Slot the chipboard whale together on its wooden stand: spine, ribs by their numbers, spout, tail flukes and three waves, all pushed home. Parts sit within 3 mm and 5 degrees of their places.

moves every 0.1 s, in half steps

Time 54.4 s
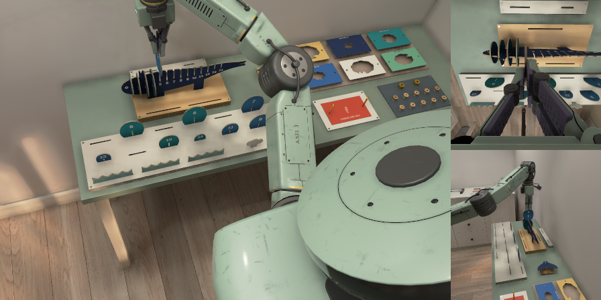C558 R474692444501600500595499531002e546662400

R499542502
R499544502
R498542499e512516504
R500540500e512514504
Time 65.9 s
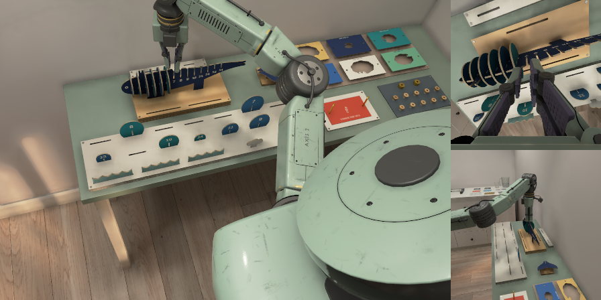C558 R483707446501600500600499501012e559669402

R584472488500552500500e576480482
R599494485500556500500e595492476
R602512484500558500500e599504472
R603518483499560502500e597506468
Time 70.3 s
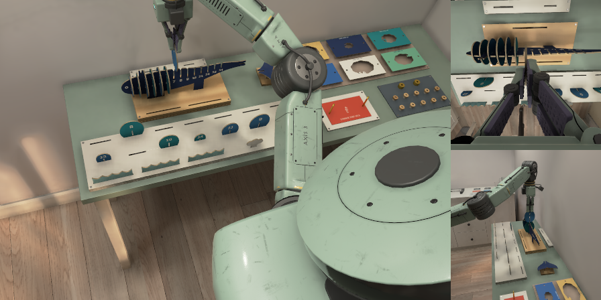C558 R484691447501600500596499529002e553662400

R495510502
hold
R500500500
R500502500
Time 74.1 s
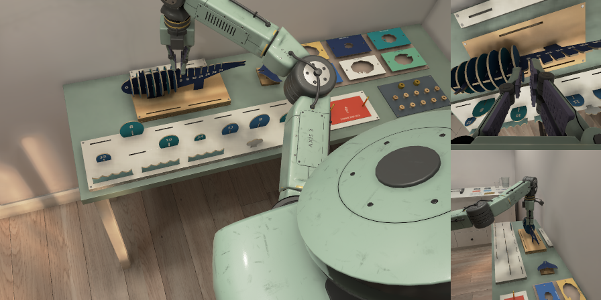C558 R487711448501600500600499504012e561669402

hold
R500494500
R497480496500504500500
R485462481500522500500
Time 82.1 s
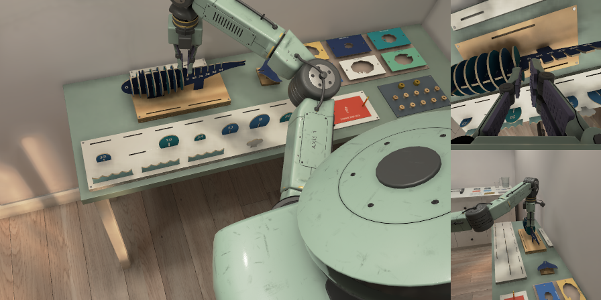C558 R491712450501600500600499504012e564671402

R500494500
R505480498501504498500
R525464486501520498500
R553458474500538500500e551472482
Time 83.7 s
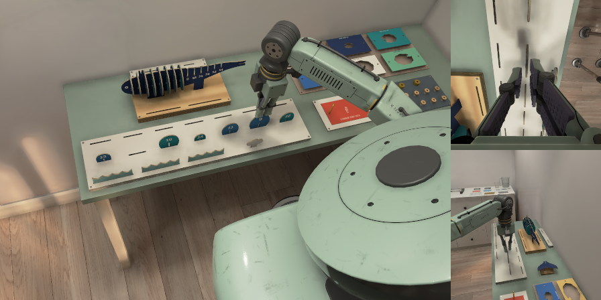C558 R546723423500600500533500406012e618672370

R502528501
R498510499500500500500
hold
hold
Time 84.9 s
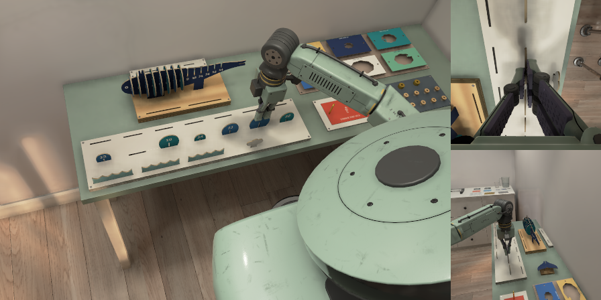C558 R546726423500600500532500405003e619674370

R500498500
R500482500
R499462502500498500500
R487444507500484500500
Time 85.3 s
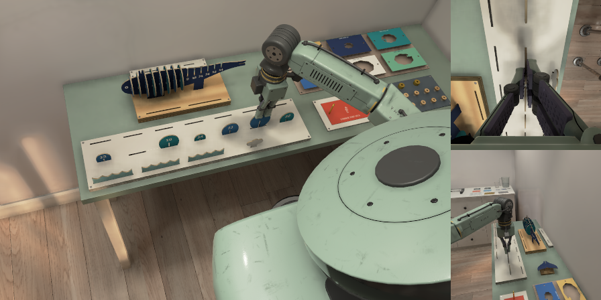C558 R546724423500600500532500405002e618672370

R471434516500468500500e472470523
R454440525498454499500e453470541
R440446531498444499500e443480551
R434454535500442500500e437486554
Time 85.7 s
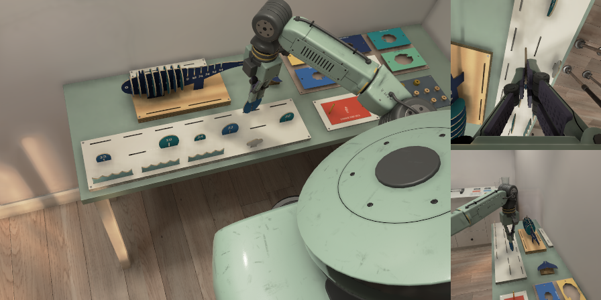C558 R537709428500600499560499420002e609667378

R433456536503444499500e434486551
R430456537503442499500e430488549
R430458537500442500500e428490545
R430462537500444500500e426488540
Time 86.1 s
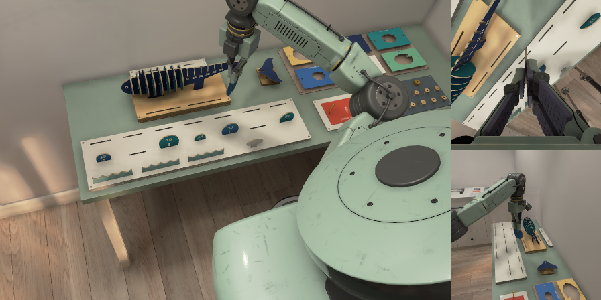C558 R524701434501600500586499448002e594664389

R430464537502444501500e424488536
R427468538502442501500e418490533
R425470539500442500500e414492529
R425480539501442498500e412494525
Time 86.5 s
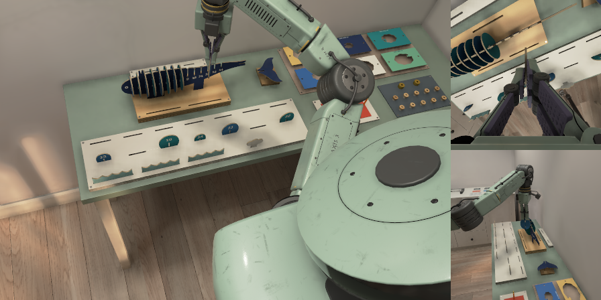C558 R506693444501600499600499494002e575662396

R427492538503444499500e416498521
R442516532502452501500e439510517
R461534522502464501500
R483528511502482501500
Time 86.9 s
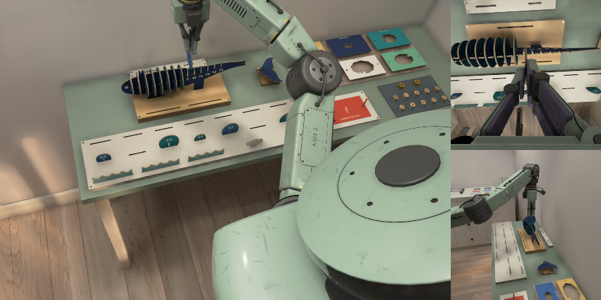C558 R493695450501600500596499529002e561663400

R496510503502494501500
hold
R500500500
R499504502
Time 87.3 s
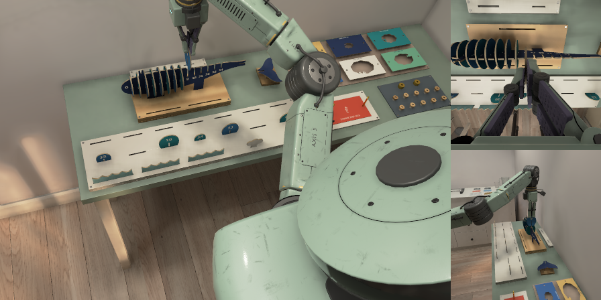C558 R493696451501600501595499531002e561664400

R500510500
R500518500
R500526500
R500530500
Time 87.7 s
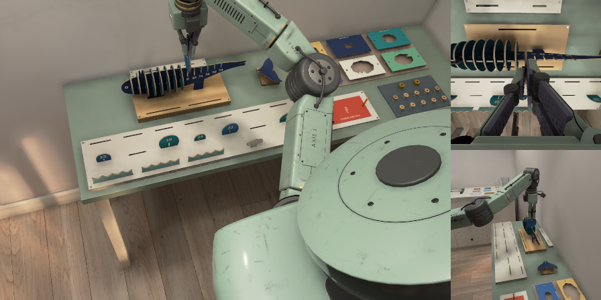C558 R493699451501600500595499531002e562666401

R500534500
R500538500
R500534500e508512502
R500526500
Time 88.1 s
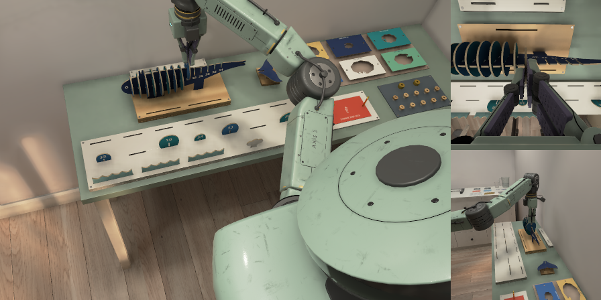C558 R493706451501600500595499531002e564670401

R503528499
R500532500
R500524500
hold
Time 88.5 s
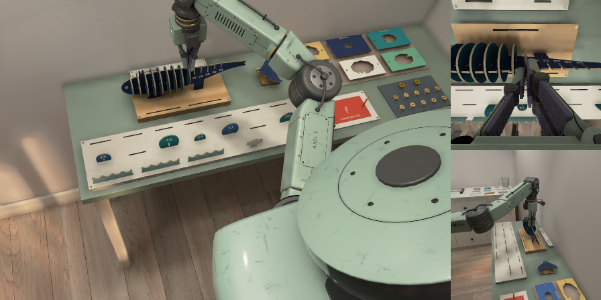C558 R493711451501600500595499531002e565672402

hold
hold
R500502500498500499510
R500502500498500499506
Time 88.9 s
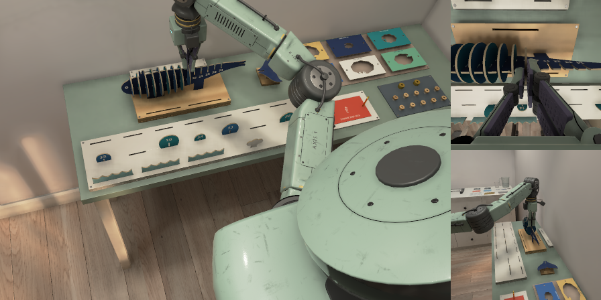C558 R493711450501600500595499531007e565672402

R500502500500500500500
hold
R500488500500508500500
R500472500500524500500
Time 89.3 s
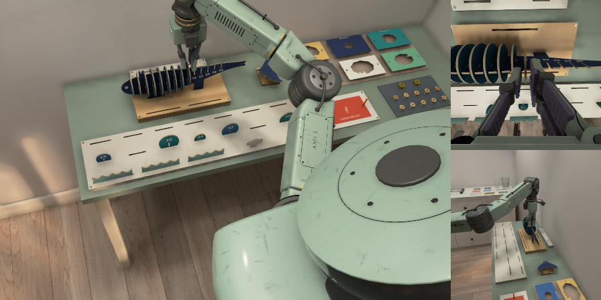C558 R493710450501600500596499527012e565672402

R506470501500534500500e498478495
R519486503500538500500e513486493
R520504504500530500500
R512512504
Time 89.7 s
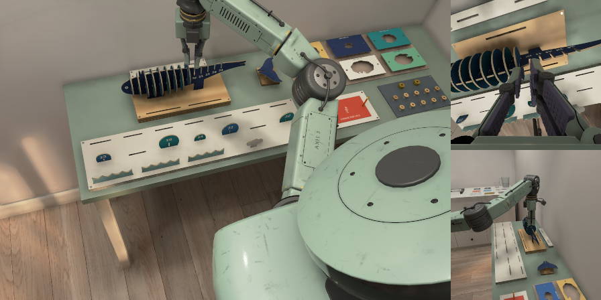C558 R496708451501600500600499504012e566670401

R502518501
R500526500500500500500
R500526500
R500522500
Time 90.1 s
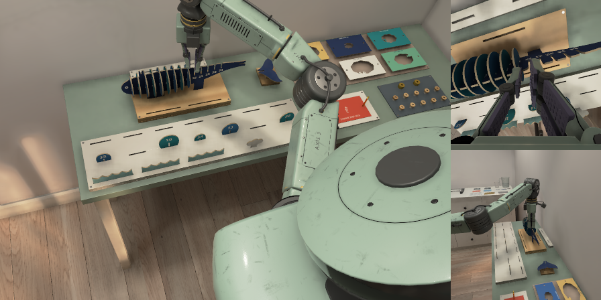C558 R496712451501600500600499503012e568672401

R500512500
R500508500
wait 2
R500494500
R497480496500504500500
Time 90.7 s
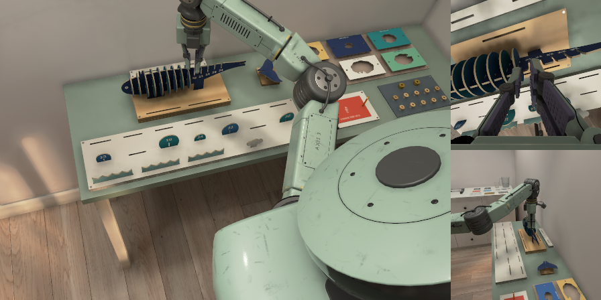C558 R496712451501600500600499503012e568672401

R493462476500520500500e501474494
R487456452500540500500e507466490
R482474429500552500500e516476491
R478500418500556500500e521488491
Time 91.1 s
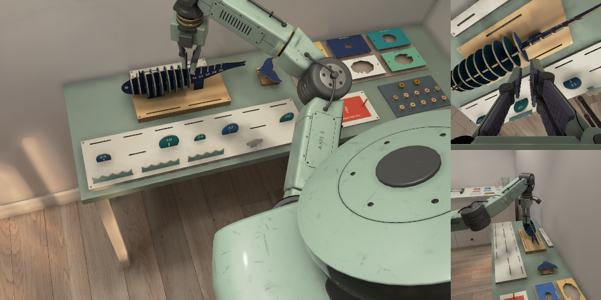C558 R493705442501600500598499478012e569667400

R478516415500558500500e520494493
R478524413500560500500e516498495
R478528415499558502500e514496496
R478534415497558501500e509494496
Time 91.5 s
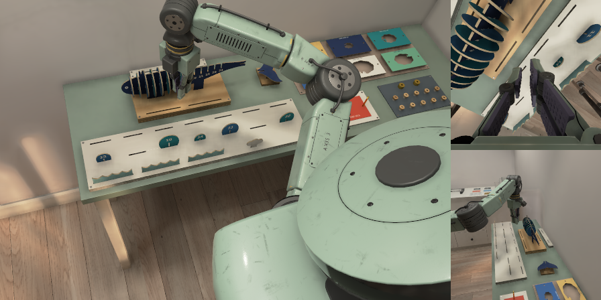C558 R489709423501600501579500439012e573666398

R480538419497558501500e505492496
R481542422499558502500
R481548426499558502500
R483556439497554501500
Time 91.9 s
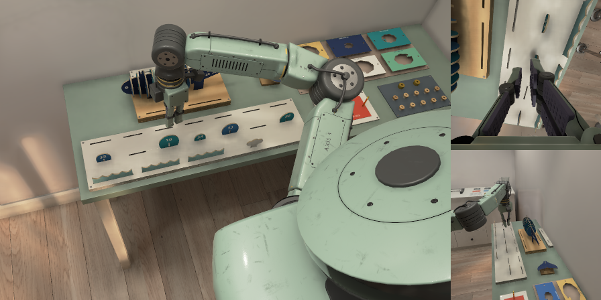C558 R485717408500600501551501414012e574665398

R489554465497534501500e495508504
R496550486500516500500
R501528498
R500510500
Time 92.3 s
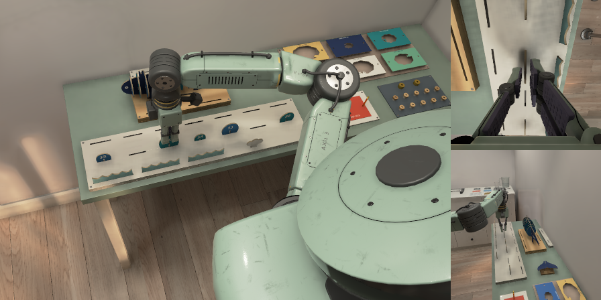C558 R483728402501600501532500405012e573667398

hold
hold
R499500502499500502488
hold
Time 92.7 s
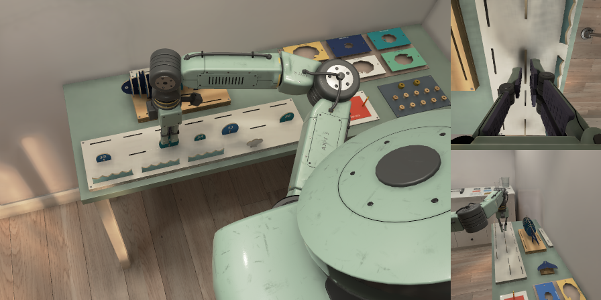C558 R483728402500600500532500405011e574667399

hold
hold
hold
hold
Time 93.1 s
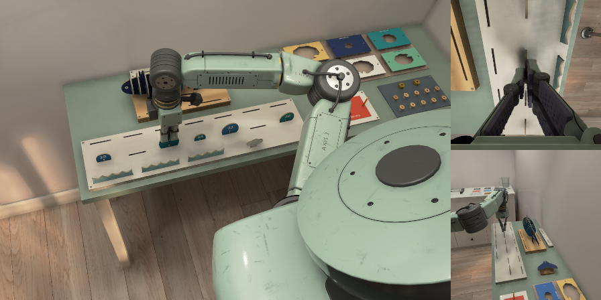C558 R483728402500600500532500405003e574667399

hold
hold
R500496500
R500480500
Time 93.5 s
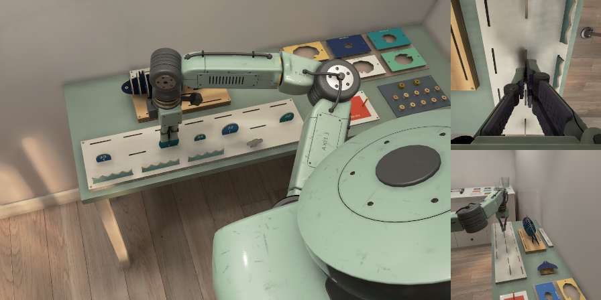C558 R483727402500600500532500405002e574667399

R502462501501498498500
R505446512501484498500e499478493
R507438524498468499500e501482494
R512442541498456499500e502492496
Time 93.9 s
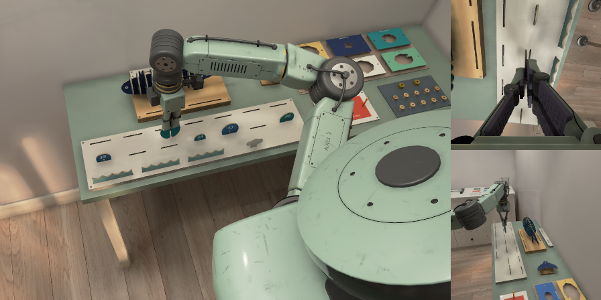C558 R484716406500600500547500412002e574664397

R515448556500446500500
R517454561501442498500
R518458564501442498500e494504503
R519458567501442498500e492500502
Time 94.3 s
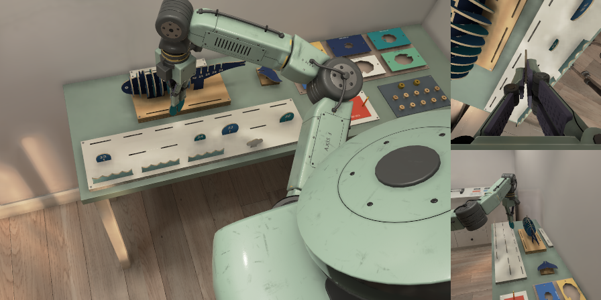C558 R488706419501600499579499438002e573665398

R519460567500442500500e493496501
R519462567502442501500
R519464567503444499500
R519468569501442498500e482486499
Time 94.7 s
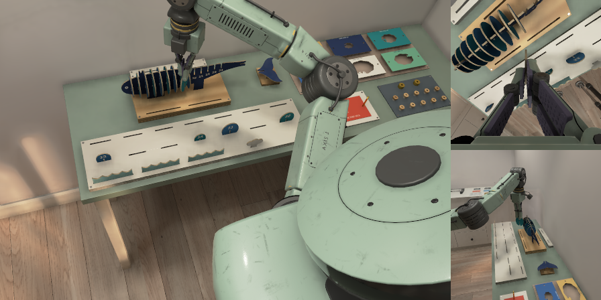C558 R492698432500600500596499471002e571664398

R521470570501442498500e482472495
R520478572503442499500e480482499
R520490572502444501500e478498504
R517516557500452500500
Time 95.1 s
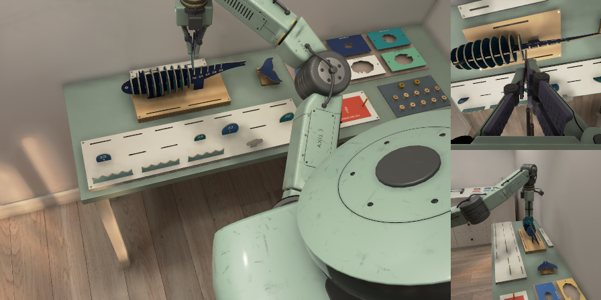C558 R497694449501600499598499517002e566661398

R511534538503460499500
R505528521503476499500
hold
hold
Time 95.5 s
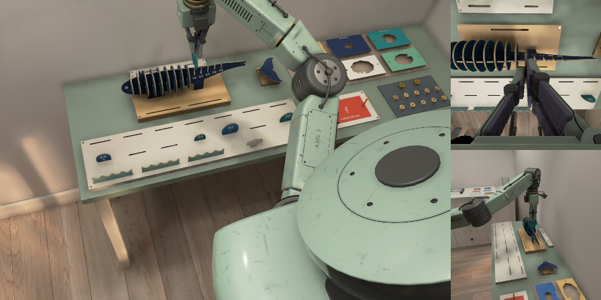C558 R497698452501600501595499532002e565665400

hold
R501510498
R500522496
R501532498
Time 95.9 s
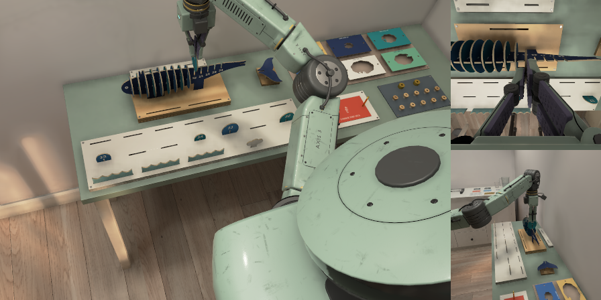C558 R498701452501600501595499531002e566666400

R500536500
R500536500e511514501
R500536500e508512502
R500536500e508514502
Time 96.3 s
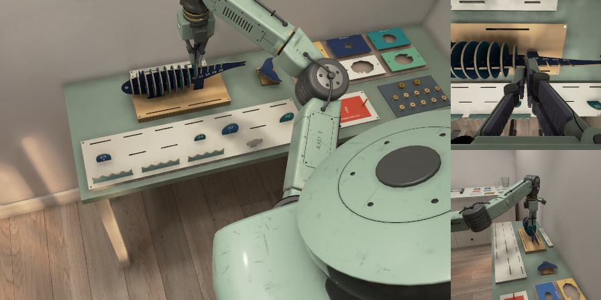C558 R498708452501600501595499531002e568669400

R500534500
R500522500
hold
R500504500
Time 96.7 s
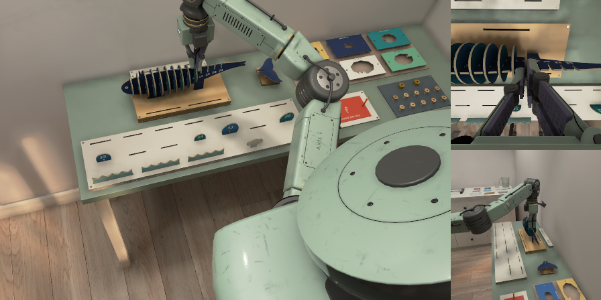C558 R498712452501600501595499531002e569671401

hold
R500502500500500500510
R500500500500500500506
hold
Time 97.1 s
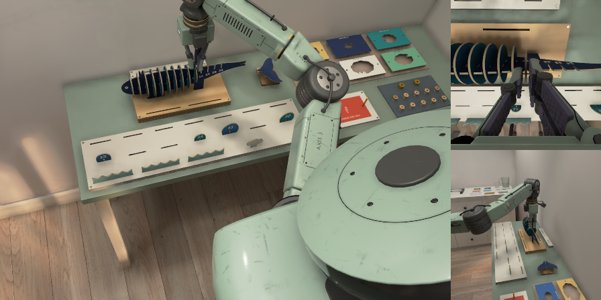C558 R498712452501600501595499531012e569671401

hold
R500496500500502500500
R500482500500516500500
R502468501500530500500
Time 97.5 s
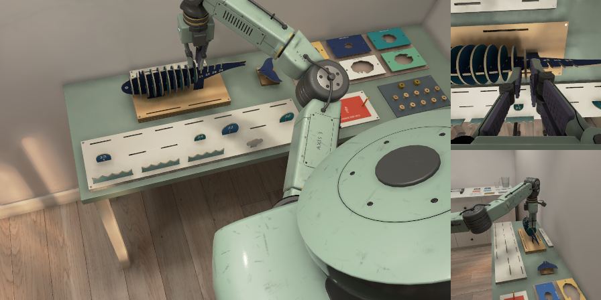C558 R498709452501600501597499524012e569671401

R512476502500538500500
R521496502500536500500e514492494
R517510502500522500500
R506514501
